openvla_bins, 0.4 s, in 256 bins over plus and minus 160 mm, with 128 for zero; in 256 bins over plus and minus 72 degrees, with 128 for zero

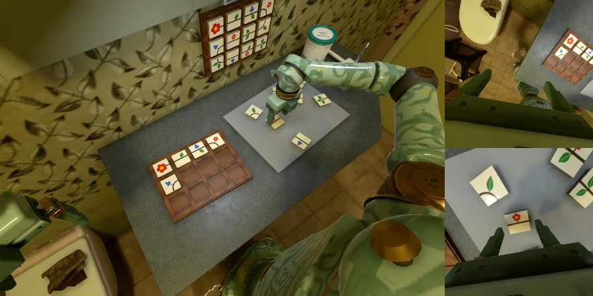R 201 -116 782, 1 47 88, 81 -52 27, 66. L -274 155 330, 1 48 88, 67 -65 35, 110. Base. Camera 682, -1 -48 -88

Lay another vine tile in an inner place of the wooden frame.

126 133 138 128 128 128 152 128 128 128 128 128 128 255 128 128 128
